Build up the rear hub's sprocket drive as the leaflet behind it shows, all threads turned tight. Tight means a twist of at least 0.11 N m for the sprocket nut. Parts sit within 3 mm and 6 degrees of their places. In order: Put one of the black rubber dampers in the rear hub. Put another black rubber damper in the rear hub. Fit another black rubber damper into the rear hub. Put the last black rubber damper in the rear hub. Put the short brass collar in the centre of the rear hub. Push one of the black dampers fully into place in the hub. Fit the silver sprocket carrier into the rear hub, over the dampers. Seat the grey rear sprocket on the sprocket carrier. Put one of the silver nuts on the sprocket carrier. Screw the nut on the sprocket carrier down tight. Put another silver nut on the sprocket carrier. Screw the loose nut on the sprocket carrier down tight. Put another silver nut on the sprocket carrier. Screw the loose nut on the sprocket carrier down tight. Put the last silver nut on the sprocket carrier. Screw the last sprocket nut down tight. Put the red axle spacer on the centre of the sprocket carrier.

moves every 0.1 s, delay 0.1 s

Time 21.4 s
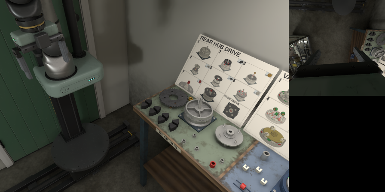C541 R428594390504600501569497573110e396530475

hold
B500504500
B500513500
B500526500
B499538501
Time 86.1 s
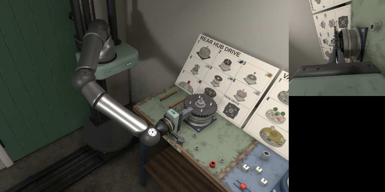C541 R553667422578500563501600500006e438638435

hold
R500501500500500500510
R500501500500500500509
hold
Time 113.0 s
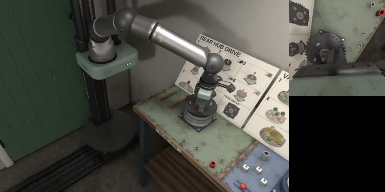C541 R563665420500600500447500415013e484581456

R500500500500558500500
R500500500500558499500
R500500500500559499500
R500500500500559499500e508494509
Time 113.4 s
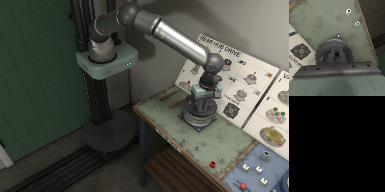C541 R563665420500600499401500489013e488578461

R500499500500558500500
R500500500500558499500
R500500500500558499500e507495509
R500499500500558499500
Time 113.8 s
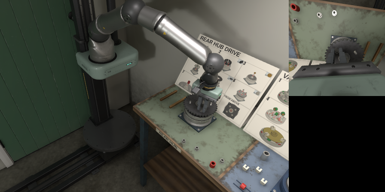C541 R563665420500600500430500571013e491575465

R500500499500559500500
R500499499500557500500
R500499499500546499500e505497507
R500499500499532500500
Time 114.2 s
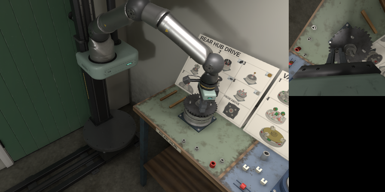C541 R564665420500600500511500599013e495574470

R500499500500517500500
hold
R500499500500501500500
hold
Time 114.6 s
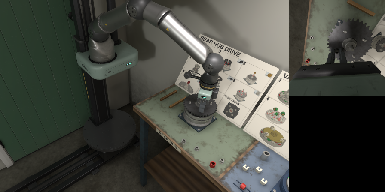C541 R564665420500600500541500591013e496573471

hold
R500499500500500500510
hold
hold
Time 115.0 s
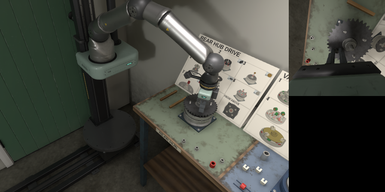C541 R564665420500600500541500591013e497573471

hold
R500501500500497500500
R500501500500487500500
R499501500500475500500
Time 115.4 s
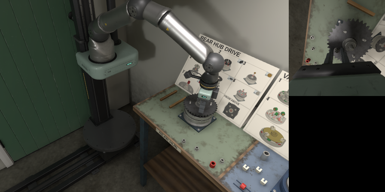C541 R564665420500600500539500592023e496573471

R499500500500460500500
R500500500500447500500
R500500500500442501500
R500500500500442501500
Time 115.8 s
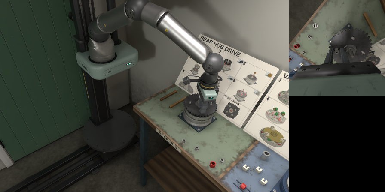C541 R563665420500600500482500598023e494574469

R501500500500442500500
R500501500500442500500e490505488
R500500500500442501500
R500500500500442501500
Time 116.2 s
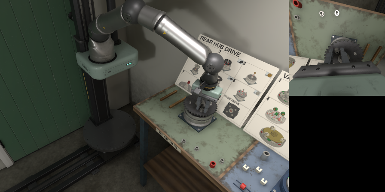C541 R564665420500600500412500547023e490576464

R500500501500441500500
R500500500500441500500e490507489
R500500499500442501500
R500501500500442501500
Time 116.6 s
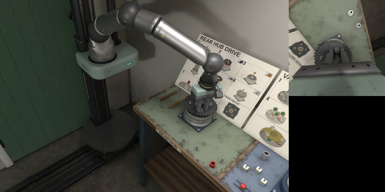C541 R563665420500600500408500460023e487578460

R500500501500442500500
R500500500500442500500e492509489
R501501500500441501500
R500500500500441501500
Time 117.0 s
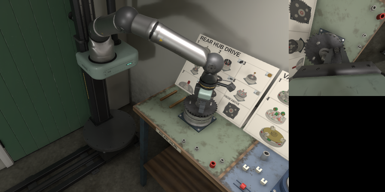C541 R564665420500600500473500404023e484582456

R500500501500442500500
R500500500500442500500e493511491
R500500500500442500500
R500500500500442500500
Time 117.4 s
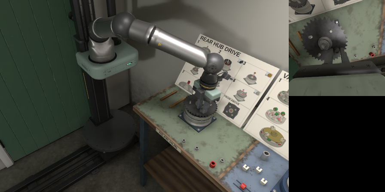C541 R564665420500600500559500419023e481586452

R500500501499441501500
R500501500499442501500e496510494
R500500500500442500500
R500500499501442500500
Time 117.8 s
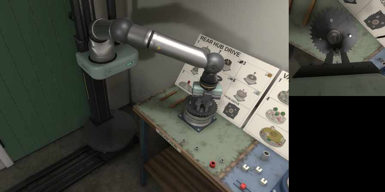C541 R564665420500600499600500496023e479590449

R500500500500441500500
R500501500500443500500e496510494
R500500500500454500500
R500500500500468500484
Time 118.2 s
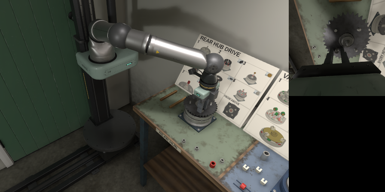C541 R563665420500600500566500575023e478594447

R500500501499483500500
hold
R501500500500499500500
R501500500500502500500
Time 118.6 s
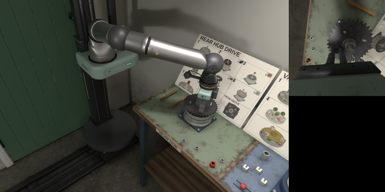C541 R563665420500600499541501591013e477595446

R500500500500513500500
R500500500500525500500
R500500500500540500500e502497502
R500500500500552499500
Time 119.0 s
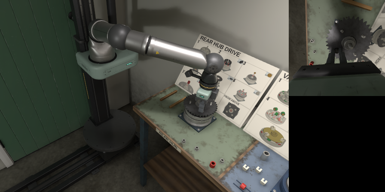C541 R563665420500600499558501582013e478594447

R500500500500557499500
R500500500500557500500
R500500500501557500500e503493505
R500500500500558499500
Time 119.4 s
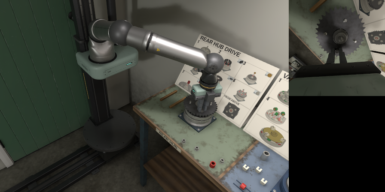C541 R563665420500600499599500512013e479590449

R500500500500558499500
R500500500500558500500e504494505
R500500500500557500500
R500500500500558499500
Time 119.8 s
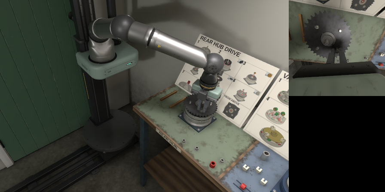C541 R563665420500600500572500431013e481587451

R500500500500558499500
R500500500500557499500
R500500500500557500500e505493507
R500500500500557500500
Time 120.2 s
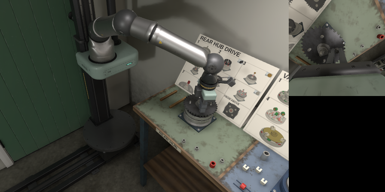C541 R563665420500600500492500400013e483582455

R500500500500558499500
R500500500500558499500
R500500500500557499500e506494508
R500500500500558500500
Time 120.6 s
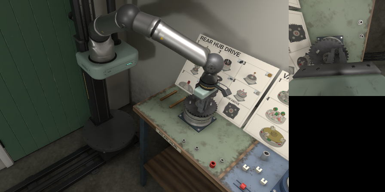C541 R563665420500600500418500443013e486579459

R500500500500558499500
R500500500500557499500
R500500500500557499500e507495508
R501500500500558499500
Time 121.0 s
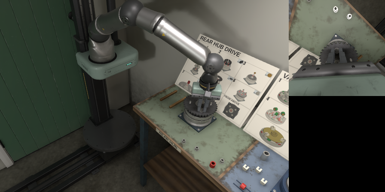C541 R563665420500600500404500527013e490576463

R500500500500558499500
R500500500500558499500
R500500500500557499500e508496509
R500500500500555500500
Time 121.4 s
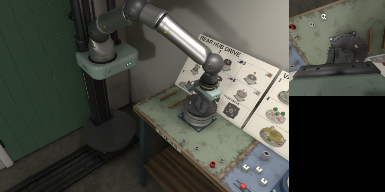C541 R563665420500600500460500592013e493574468

R500499500500546500500
R500499500500533500500
R500499500500517500500
hold
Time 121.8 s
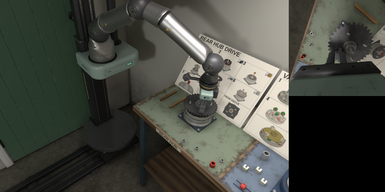C541 R563665420500600500528500596013e497573471

hold
R500499499500500500510
hold
R500500500
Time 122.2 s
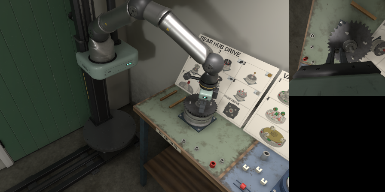C541 R563665420500600500532500595023e497573472

hold
R500501500500498500500
R500501500500490500500
R500500500500480500500
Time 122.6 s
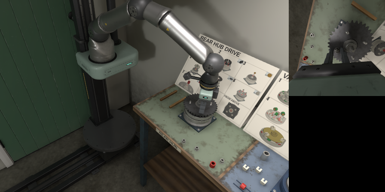C541 R564665420500600500529500596023e497573472

R500500501500469500500e492501492
R499500500500460500500
R500500500500455500500
R501500501500456500500
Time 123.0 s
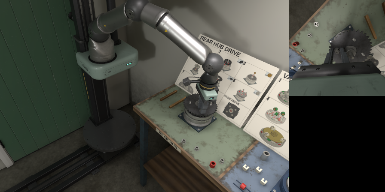C541 R563665420500600500478500598023e494574469

R500501500500464501500
R500500499500475500500
R500500500500487500500
R500500500500496500500
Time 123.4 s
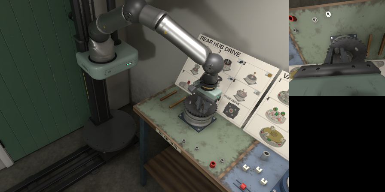C541 R563665420500600500435500576023e492575466

hold
R500500500500500500484
hold
hold
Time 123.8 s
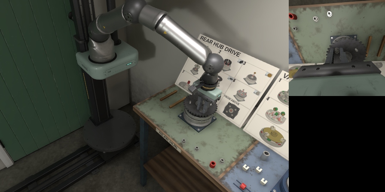C541 R563665420500600500434500575013e492575466

hold
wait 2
R500500500500509500500
R500500500500519500500
R500500500500528500500e502499503
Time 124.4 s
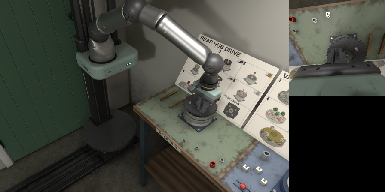C541 R563665420500600500441500581013e492575466

R500500500500535500500
R500500500500531499500
R501500500500523499500
R500500499500513500500
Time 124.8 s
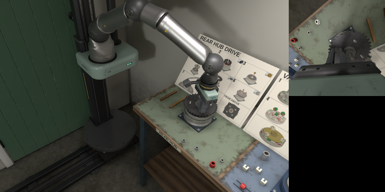C541 R563665420500600500481500598014e494574468

hold
hold
R500500500500501500510
hold
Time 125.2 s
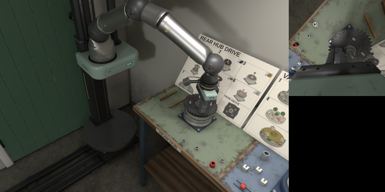C541 R564665420500600500488500599014e494574469

hold
R500500500
R500498500
R500493500
R500486500500498500500
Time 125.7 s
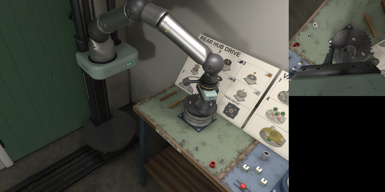C541 R563665420500600500489500599024e494574469

R497482497500490500500
R494483493500480500500
R490495488500468500500
R487508484500457501500
